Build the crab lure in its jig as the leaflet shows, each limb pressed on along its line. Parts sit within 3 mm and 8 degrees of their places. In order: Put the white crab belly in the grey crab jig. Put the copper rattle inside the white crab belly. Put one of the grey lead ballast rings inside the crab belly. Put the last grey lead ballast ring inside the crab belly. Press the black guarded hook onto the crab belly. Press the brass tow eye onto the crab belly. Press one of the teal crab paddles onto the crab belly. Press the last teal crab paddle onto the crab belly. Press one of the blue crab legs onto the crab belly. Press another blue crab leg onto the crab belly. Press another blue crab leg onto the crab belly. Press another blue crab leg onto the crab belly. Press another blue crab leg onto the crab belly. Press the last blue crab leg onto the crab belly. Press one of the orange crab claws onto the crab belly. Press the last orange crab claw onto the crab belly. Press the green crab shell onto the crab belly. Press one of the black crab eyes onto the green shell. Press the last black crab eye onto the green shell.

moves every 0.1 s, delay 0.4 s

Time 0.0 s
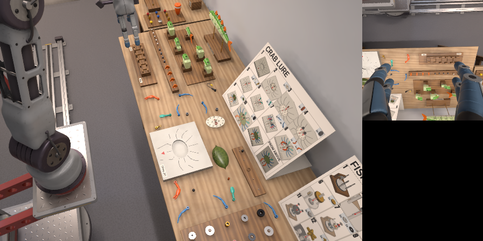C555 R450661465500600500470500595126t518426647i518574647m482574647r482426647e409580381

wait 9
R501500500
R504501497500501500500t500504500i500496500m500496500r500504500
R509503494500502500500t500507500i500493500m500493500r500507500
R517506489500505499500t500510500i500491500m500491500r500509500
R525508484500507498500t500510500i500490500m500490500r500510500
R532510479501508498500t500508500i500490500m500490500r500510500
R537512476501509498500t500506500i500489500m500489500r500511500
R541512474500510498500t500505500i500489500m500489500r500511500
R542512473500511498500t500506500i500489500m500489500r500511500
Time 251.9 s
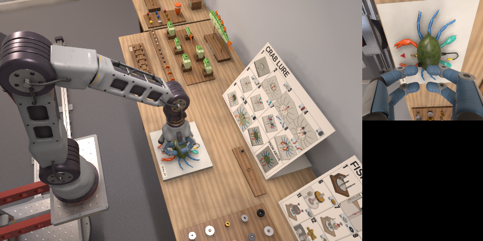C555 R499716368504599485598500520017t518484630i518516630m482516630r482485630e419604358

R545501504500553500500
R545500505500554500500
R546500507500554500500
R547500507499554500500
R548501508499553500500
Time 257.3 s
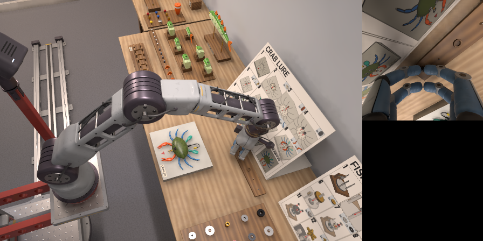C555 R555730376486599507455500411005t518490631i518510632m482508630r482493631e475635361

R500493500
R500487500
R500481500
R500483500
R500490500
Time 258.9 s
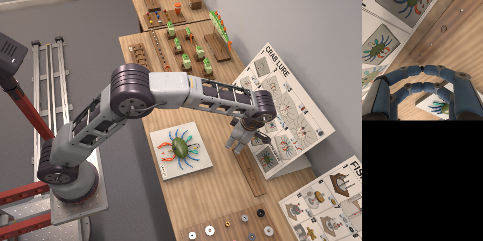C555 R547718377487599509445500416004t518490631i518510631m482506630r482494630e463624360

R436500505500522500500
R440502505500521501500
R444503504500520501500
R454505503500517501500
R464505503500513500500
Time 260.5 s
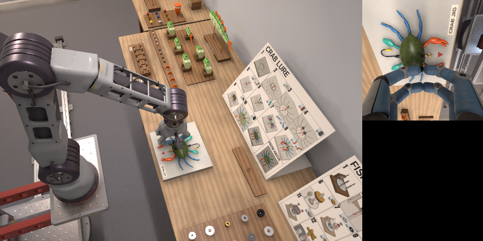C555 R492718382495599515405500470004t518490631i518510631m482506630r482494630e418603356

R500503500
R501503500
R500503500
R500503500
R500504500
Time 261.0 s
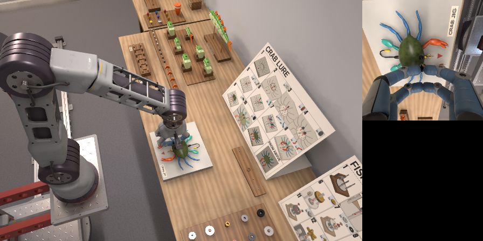C555 R492719381495599515405500469004t518490631i518510631m482506630r482494630e418603356

R500504500
R500504500
R500504500
R500505499
R500500500
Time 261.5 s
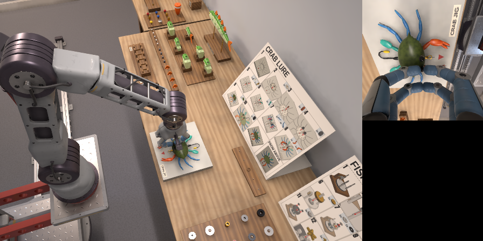C555 R492721381496599515405500469004t518490631i518510631m482506630r482494630e419603356

R500499500
hold
hold
hold
hold
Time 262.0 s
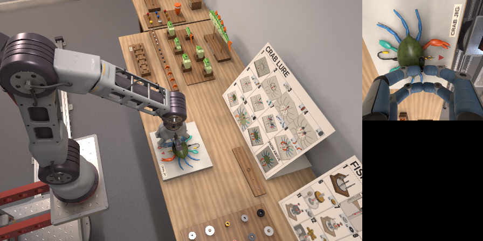C555 R492721381496599515405500469004t518489631i518509631m482506630r482494630e419603356

Rt500502499i500496498m500498499r500502499
R500499500t500501500i500499500m500499500r500501500
R500498500t500499500i500501500m500501500r500499500
R500497500
R500494500t500498500i500502500m500501500r500499500
R500491500t500496500i500505500m500506500r500494500
R500488500t500496499i500505500m500507500r500492500
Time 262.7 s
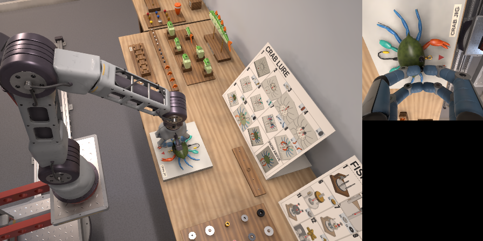C555 R492721381496599515405500469005t518489631i518509631m482507630r482493630e419603356

R500488500t500501499i500500499m500503500r500497500
R500488500t500499500i500502500m500503501r500496501
R500488500t500496500i500505500m500506501r500494501
R500481500t500491500i500509500m500509500r500491500
R500474500t500489501i500511500m500511500r500489500
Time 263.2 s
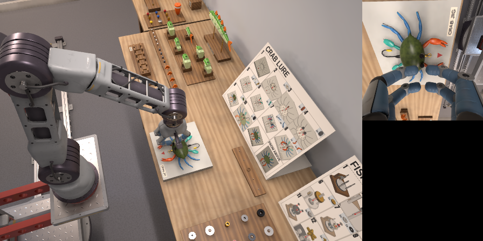C555 R492716381496599515405501469013t518485631i518514631m482513630r482487630e416603356

R500471500t500489501i500511500m500511500r500489500
R501472500t500492500i500509500m500509500r500491500
R500478500m500506500
R500485500
R500493500
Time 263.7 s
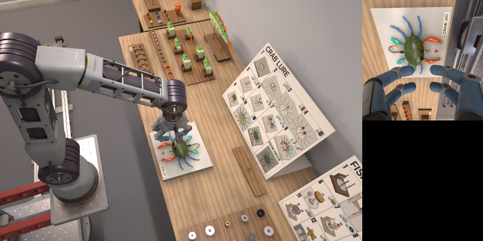C555 R492706381496599515405501469035t518474632i518525631m482525631r482475631e411602355

hold
hold
hold
hold
hold
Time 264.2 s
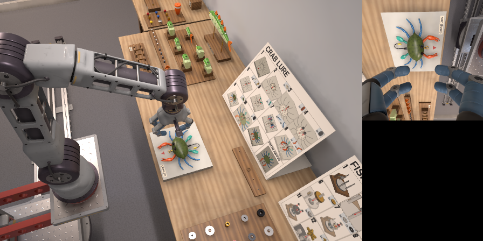C555 R492699381496599515405500469045t518469631i518530631m482530631r482470631e408602354

hold
hold
hold
hold
hold
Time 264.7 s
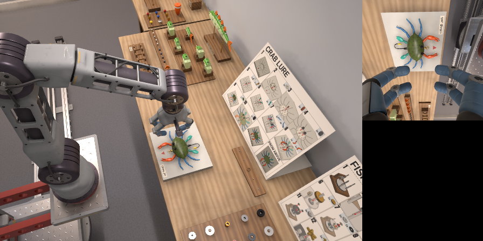C555 R492699381496599515405500469045t518469631i518530631m482530631r482470631e408602354

hold
hold
hold
hold
hold
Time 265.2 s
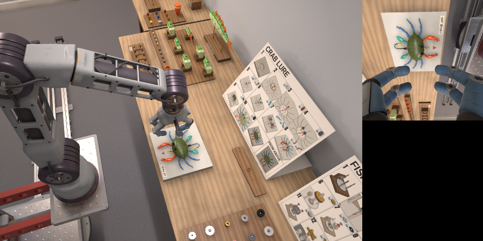C555 R492699381496599515405500469045t518469631i518530631m482530631r482470631e408602354

done
